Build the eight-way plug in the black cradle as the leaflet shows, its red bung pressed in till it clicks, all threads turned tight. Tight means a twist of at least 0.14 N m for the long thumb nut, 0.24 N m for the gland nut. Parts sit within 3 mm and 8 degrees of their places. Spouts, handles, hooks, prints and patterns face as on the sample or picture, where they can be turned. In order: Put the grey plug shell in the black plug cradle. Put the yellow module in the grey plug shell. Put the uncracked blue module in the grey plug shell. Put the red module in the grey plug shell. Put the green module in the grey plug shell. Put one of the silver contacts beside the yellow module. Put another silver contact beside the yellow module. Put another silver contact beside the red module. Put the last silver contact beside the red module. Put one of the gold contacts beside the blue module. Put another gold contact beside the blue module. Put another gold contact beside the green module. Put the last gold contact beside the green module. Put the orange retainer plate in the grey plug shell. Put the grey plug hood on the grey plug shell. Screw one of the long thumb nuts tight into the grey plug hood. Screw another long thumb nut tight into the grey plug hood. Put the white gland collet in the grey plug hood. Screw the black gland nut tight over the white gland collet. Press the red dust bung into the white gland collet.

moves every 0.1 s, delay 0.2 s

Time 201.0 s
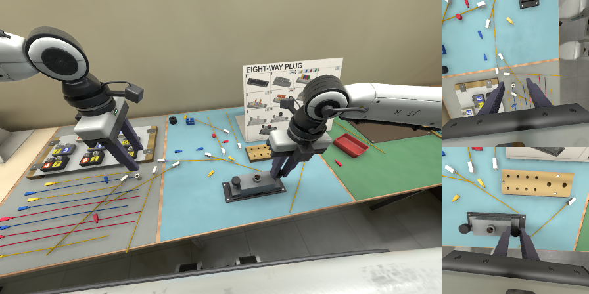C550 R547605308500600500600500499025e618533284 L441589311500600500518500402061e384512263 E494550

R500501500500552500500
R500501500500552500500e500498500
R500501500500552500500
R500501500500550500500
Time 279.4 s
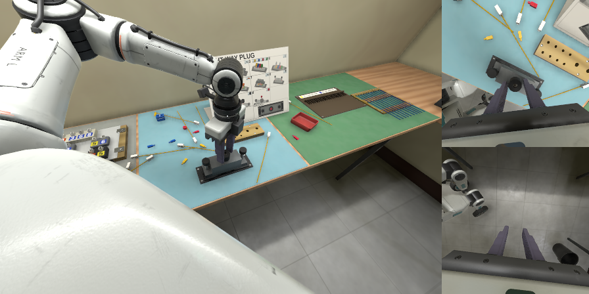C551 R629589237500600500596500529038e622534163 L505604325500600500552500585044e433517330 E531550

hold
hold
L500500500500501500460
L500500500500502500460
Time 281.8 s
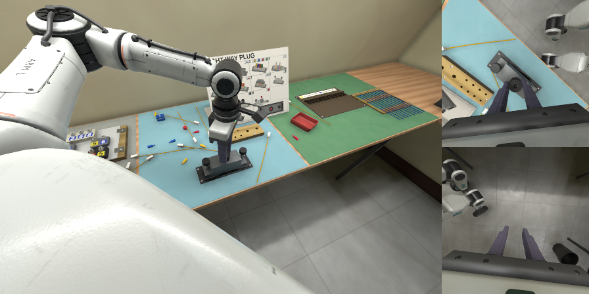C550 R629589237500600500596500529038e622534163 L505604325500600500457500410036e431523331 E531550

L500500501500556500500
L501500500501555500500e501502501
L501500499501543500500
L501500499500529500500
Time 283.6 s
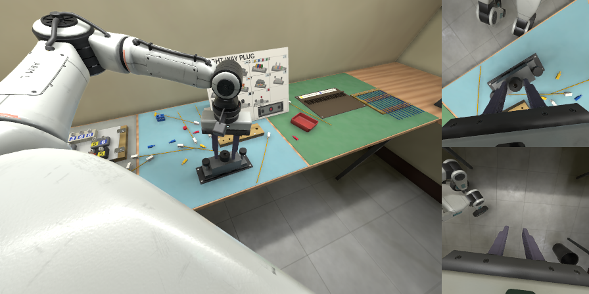C551 R629589237500600500596500529038e622535163 L505605325500600500400500505046e431525332 E531550

L498479502e496490497
L492473510e490488495
L485473518e481490493
L476484528500501500500
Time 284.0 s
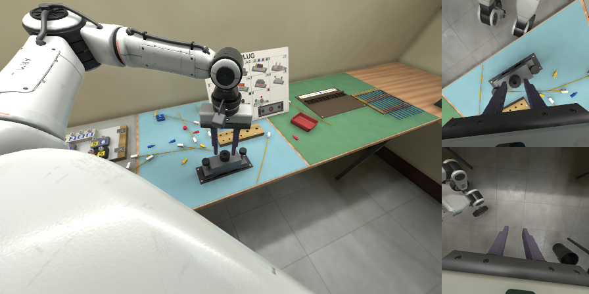C551 R629589237500600500596500529038e622534163 L504598326500600500400500505046e430522331 E531550

L469499536
L466509540500501500500
L465514541500501500500
L465515541e480508492
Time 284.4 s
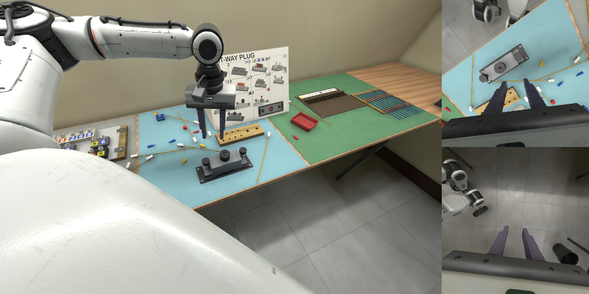C551 R629589237500600500596500529038e622534163 L493593339500600500400500506046e420521328 E531550

L465515541500501500500
L465514542501502500500
L465515541
L466516540501501501500
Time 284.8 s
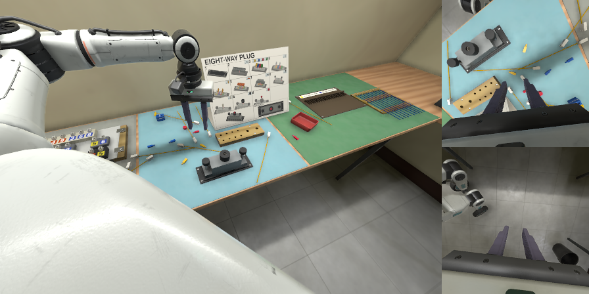C550 R629589237500600500596500529038e622534163 L478599357501600499400501508046e411526324 E531550

L467518539
L473523532501501500500
L481527523e503505502
L490523512
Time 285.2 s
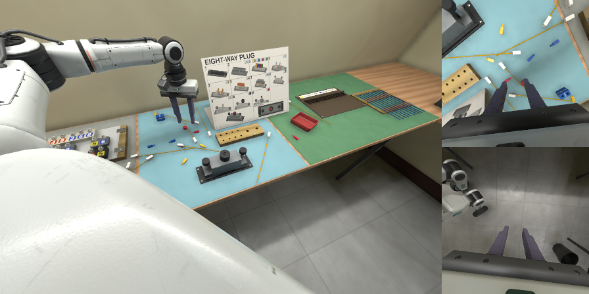C551 R629589237500600500596500529038e622534163 L463607374500600499400500509046e408530323 E531550

L497515505
L499509501
hold
hold
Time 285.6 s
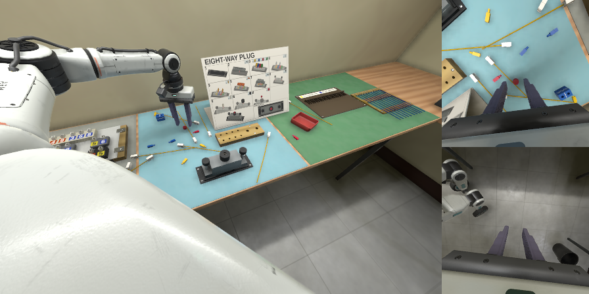C551 R629589237500600500596500529038e622534163 L459616379500600500400500510046e410532324 E531550

L500500500
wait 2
L500501500
L500504500
L500508500
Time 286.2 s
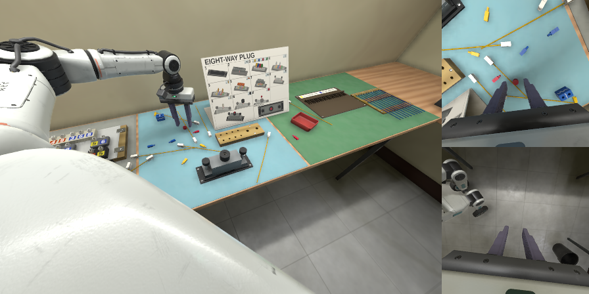C551 R629589237500600500596500529038e622534163 L459616379500600500400500510046e410533324 E531550

L500511500
L500509500
L500505500
hold
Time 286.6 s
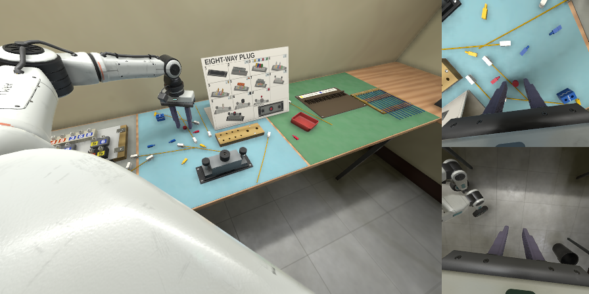C551 R629589237500600500596500529038e622534163 L459620379500600500400500510046e410534324 E531550

hold
hold
L500500500500501500460
L500500500500501500460
L500500500500500500460
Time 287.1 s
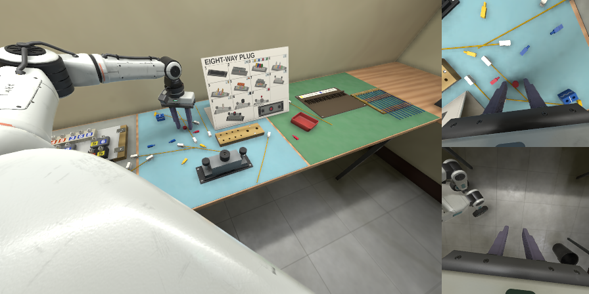C551 R629589237500600500596500529038e622534163 L459621379500600500400500510046e410534325 E531550

L500500500500499500462
hold
hold
L500499500
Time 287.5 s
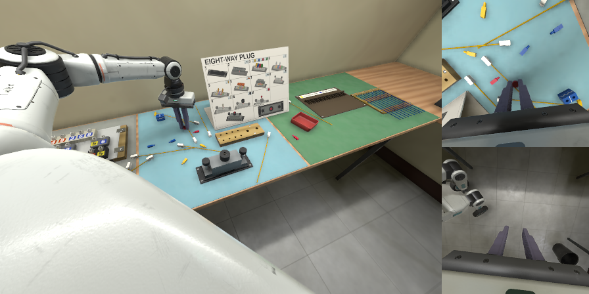C551 R629589237500600500596500529038e622534163 L459621379500600500400500510016e410534325 E531550

L500496500
L500488500
L502476498
L508467491
L517466480
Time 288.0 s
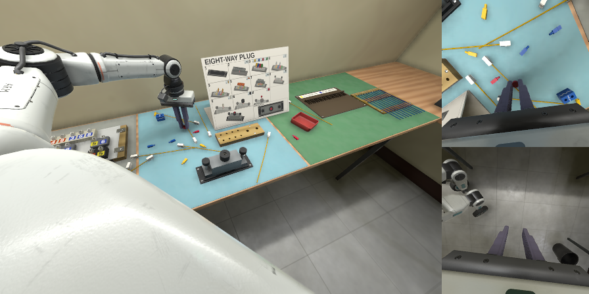C551 R629589237500600500596500529038e622534163 L459618379500600500400500510016e410533324 E531550

L525471470e500487499
L531478464
L535484460
L535486458
